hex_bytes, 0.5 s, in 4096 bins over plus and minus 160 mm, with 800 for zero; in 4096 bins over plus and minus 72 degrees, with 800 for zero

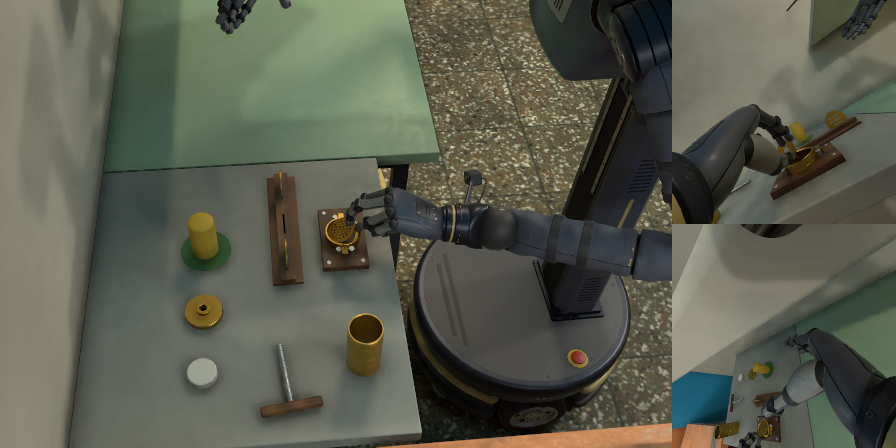R -128 804 1088, 3 29 -96, -92 38 8, 96, tips 15 -12 123, 21 106 124, 4 106 125, -13 107 122, -28 104 102. L 48 999 800, -83 56 7, 56 83 -1, 13, tips 15 -32 124, 24 -60 126, 7 -59 125, -10 -42 59, -22 -41 54. Camera 1057, 1 78 62, 100 -1 0

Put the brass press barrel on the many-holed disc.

80080080080080080000080080080080080080080080080080080080080080080080D722619800800800DD27FF7DF8008008008007F480280B8028068347FF817837
